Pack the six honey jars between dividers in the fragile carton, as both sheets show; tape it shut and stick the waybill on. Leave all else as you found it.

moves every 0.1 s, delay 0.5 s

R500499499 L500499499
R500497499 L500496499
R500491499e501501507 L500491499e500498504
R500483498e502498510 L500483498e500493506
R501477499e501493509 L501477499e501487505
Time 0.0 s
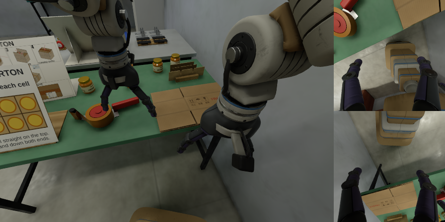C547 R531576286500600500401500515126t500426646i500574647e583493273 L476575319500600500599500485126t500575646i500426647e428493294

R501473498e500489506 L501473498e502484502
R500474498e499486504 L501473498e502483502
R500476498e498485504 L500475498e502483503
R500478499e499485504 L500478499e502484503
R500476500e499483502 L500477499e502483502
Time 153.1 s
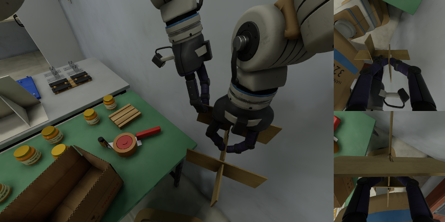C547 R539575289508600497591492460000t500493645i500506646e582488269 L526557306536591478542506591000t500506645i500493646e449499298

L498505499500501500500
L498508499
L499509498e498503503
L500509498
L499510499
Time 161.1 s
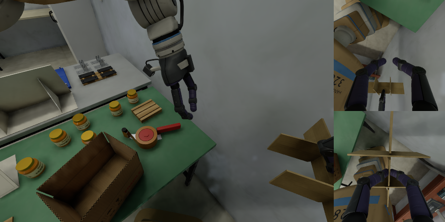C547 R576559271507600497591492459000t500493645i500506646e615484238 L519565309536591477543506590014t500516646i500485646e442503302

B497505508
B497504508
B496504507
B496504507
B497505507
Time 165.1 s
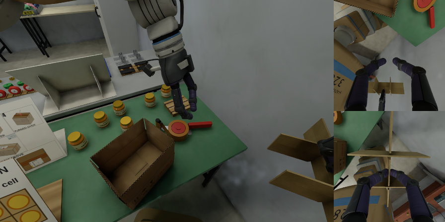C547 R576559271507600497591492459000t500493645i500506646e615484238 L519565310536590477543506590014t500516646i500485646e442503302

B500501501
hold
B499501502
B498501502
B498502503
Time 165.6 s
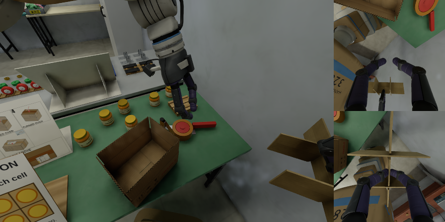C547 R576559271507600497591492459000t500493645i500506646e615484238 L519565310536590477543506590014t500516646i500485646e442503302

B499502504
B498502504
B498503504
B498503505
B498503505
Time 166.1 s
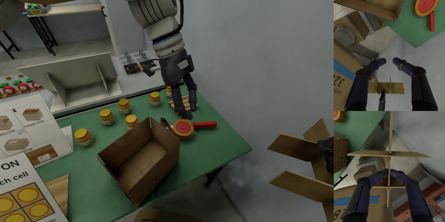C547 R576559271507600497591492459000t500493645i500506646e615484238 L519565309536591477543506590014t500516646i500485646e442503302

B497503505
B497504505
B497504506
B497504507
B497504507
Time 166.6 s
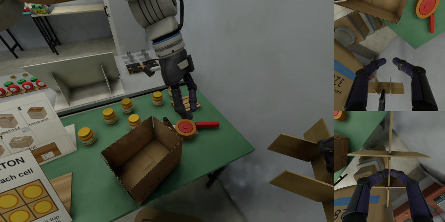C547 R576559271507600497591492459000t500493645i500506646e615484238 L519565309536591477543506590014t500516646i500485646e442503302

B497504507
B497504507
B496504507
B496505507
B496505507
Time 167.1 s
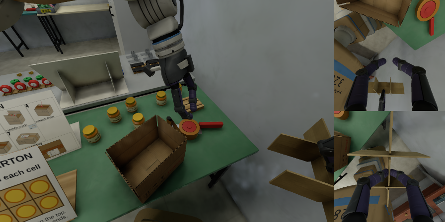C547 R576559271507600497591492459000t500493645i500506646e615484238 L519565310536591477543506590014t500516646i500485646e442503302

B497504507
B497504507
B497505508
B496505508
B496504507
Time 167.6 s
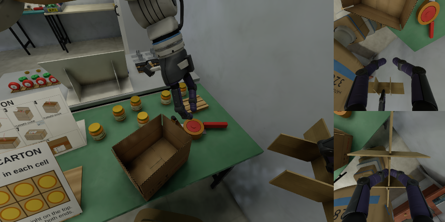C547 R576559271507600497591492459000t500493645i500506646e615484238 L519565309536591477543506590014t500516646i500485646e442503302

B496504507
B497504507
B497504507
B497504507
B497504506
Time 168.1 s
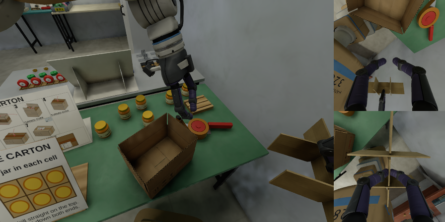C547 R576559271507600497591492459000t500493645i500506646e615484238 L519565309536591477543506590014t500516646i500485646e442503302

B497504506
B497504506
B497503505
B498503505
B498503505
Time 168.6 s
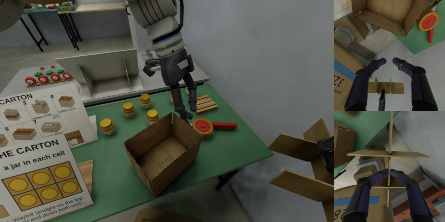C547 R576559271507600497591492459000t500493645i500506646e615484238 L519565310536591477543506590014t500516646i500485646e442503302

B498503504
B498502503
B498502503
B499502503
B499502503
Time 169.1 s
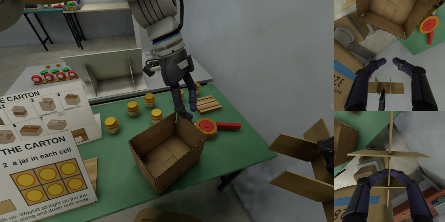C547 R576559271507600497591492459000t500493645i500506646e615484238 L519565310536591477543506590014t500516646i500485646e442503302

hold
B499501502
hold
hold
B499500501
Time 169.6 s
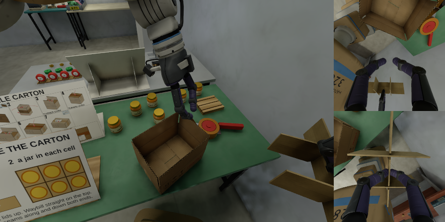C547 R576559271507600497591492459000t500493645i500506646e615484238 L519565310536591477543506590014t500516646i500485646e442503303

B498502503
B497503506
B496505508
B495506510
B495507512
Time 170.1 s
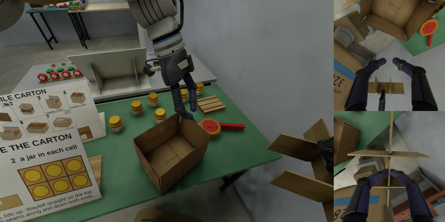C547 R576559271507600497591492459000t500493645i500506646e615484238 L519565310536591477543506590014t500516646i500485646e442503302

B494508513
B494508513
B494508512
B494507511
B495506510
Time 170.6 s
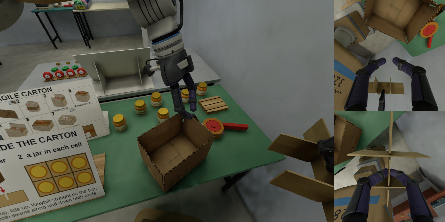C547 R576559271507600497591492459000t500493645i500506646e615484238 L519565309536591477543506590014t500516646i500485646e441503302

B497504508
B498503505
hold
hold
hold
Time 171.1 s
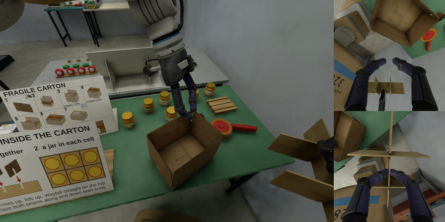C547 R576559271507600497591492459000t500493645i500506646e615484238 L519565310536590477543506590014t500516646i500485646e442503302

B499501501
B499501502
B499501502
B499501503
B498502503
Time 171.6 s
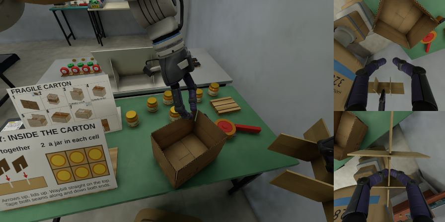C547 R576559271507600497591492459000t500493645i500506646e615484238 L519565310536590477543506590014t500516646i500485646e442503302

B498503504
B498503504
B498503504
B498503505
B498503505
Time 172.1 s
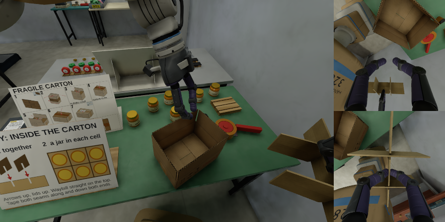C547 R576559271507600497591492459000t500493645i500506646e615484238 L519565310536591477543506590014t500516646i500485646e442503302

B497503506
B497503506
B497504506
B497504506
B497504507
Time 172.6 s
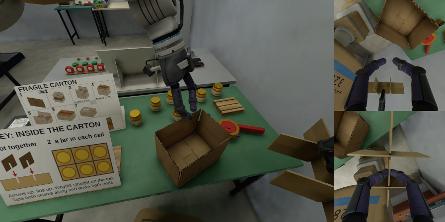C547 R576559271507600497591492459000t500493645i500506646e615484238 L519565310536591477543506590014t500516646i500485646e442503302

B497504507
B496504507
B496505507
B497505507
B497504507
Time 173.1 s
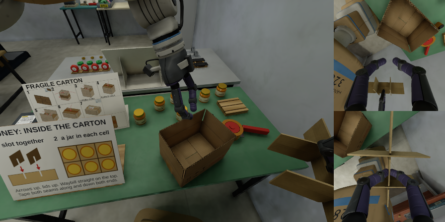C547 R576559271507600497591492459000t500493645i500506646e615484238 L519565309536591477543506590014t500516646i500485646e441503302

B496504508
B496505508
B496505507
B497504507
B497504507
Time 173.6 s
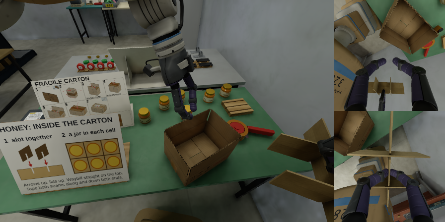C547 R576559271507600497591492459000t500493645i500506646e615484238 L519565309536591477543505590014t500516646i500485646e442503303

B497504507
B496504507
B497504507
B497504506
B497504506
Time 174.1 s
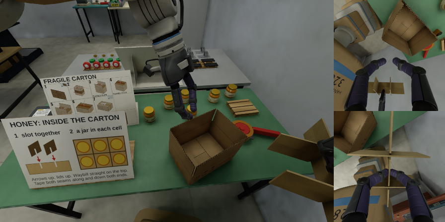C547 R576559271507600497591492459000t500493645i500506646e615484238 L519565310536591477543505590014t500516646i500485646e442503303

B497504506
B497503506
B497503505
B498503505
B498503504
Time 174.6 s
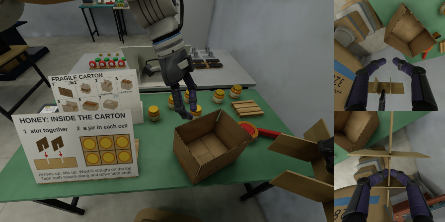C547 R576559271507600497591492459000t500493645i500506646e615484238 L519565310536591477543506590014t500516646i500485646e442503302

B498503504
B498502504
B499502503
B499502502
B499501502
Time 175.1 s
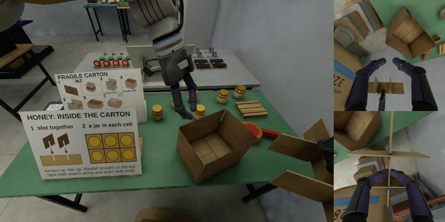C547 R576559271507600497591492459000t500493645i500506646e615484238 L519565310536591477543506590014t500516646i500485646e442503303

hold
B499501502
hold
B499501502
B497504506
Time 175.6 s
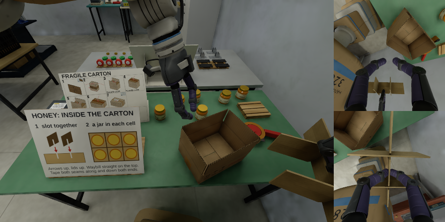C547 R576559271507600497591492459000t500493645i500506646e615484238 L519565310536591477543506590014t500516646i500485646e442503302

B495506510
B496505509
hold
hold
hold
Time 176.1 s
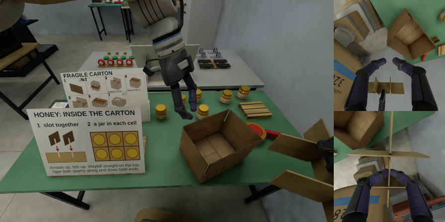C547 R576559271507600497591492459000t500493645i500506646e615484238 L519565309536591477543506590014t500516646i500485646e442503302

hold
hold
hold
hold
hold
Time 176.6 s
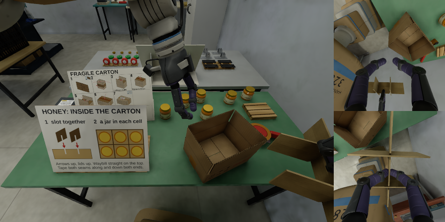C547 R576559271507600497591492459000t500493645i500506646e616484238 L519565310536590477543505590014t500516646i500485646e442503303

R490496523500499500500
R481494546500497500500
R478498559500495500500
R481504561501494500500e459499540
R486513558501492500500
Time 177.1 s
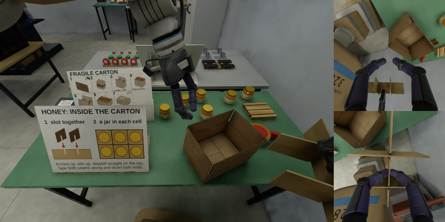C547 R576559271507600497591492459000t500493645i500506646e615484238 L519565310536591477543506590014t500516646i500485646e442503302

R488522556501490500500
R489532552502487500500
R488540547502485500500
R487545541502482500500
R487545535502484500500
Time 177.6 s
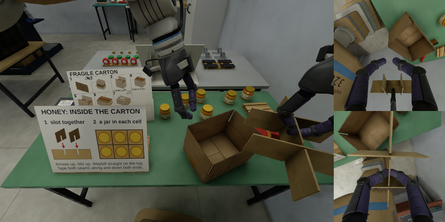C547 R569559293507600496593492465000t500493645i500506646e601482253 L519565310536590477543506590014t500516646i500485646e442503302

R490528521502501501500
R494508507503519502500
R498494500504530502500
R501488500504532502500
R503482502504533502500
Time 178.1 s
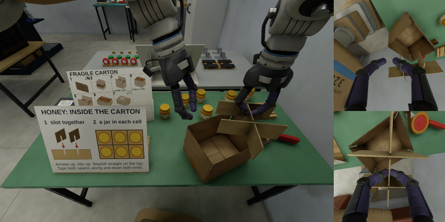C547 R563576319508600497599492487000t500493645i500506646e585492272 L519565309536591477543506590014t500516646i500485646e442503302

R506478503504531502500
R511473504505530502500
R514474504506530501500e505489489
R511493501507527501500e509494492
R503516497507522500500e515506500
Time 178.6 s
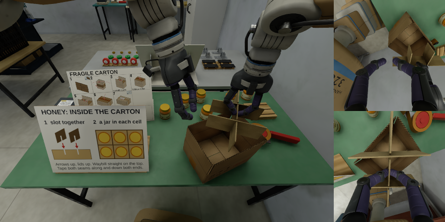C547 R560581325505600500590495458000t500493645i500506646e584498277 L519565309536591477543505590014t500516646i500485646e442503302

R491535492507517500500
R482543489505513500500
R484530491503507500500
hold
hold
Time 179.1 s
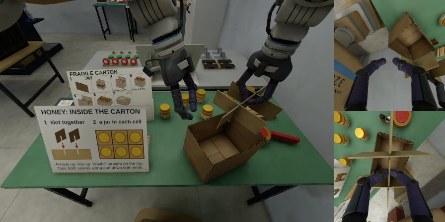C547 R565572327504600508556504417000t500493645i500506646e589494273 L519565309536590477543506590014t500516646i500485646e442503302

R500498498
hold
hold
R500508499
R501516498501500500500
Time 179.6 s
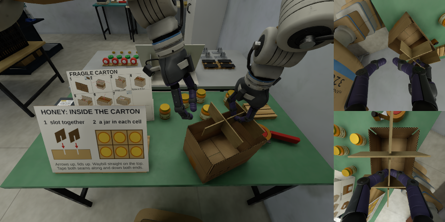C547 R561587324506599514539511409000t500493645i500506646e593501277 L519565309536590477543506590014t500516646i500485646e442503302

R501519498
R501517498502500500500
R500514498
R499510497
R497508493
